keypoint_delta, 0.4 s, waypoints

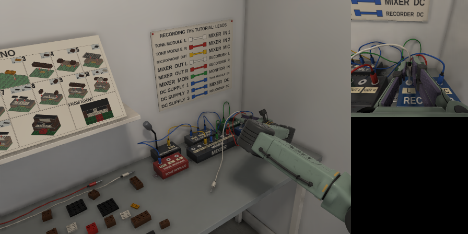R 302 607 1178, -53 9 84, 84 -2 54, 13. Base. Camera 706, -3 43 90, 100 8 0

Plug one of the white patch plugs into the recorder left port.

R500510500504500503495500497 B500500500
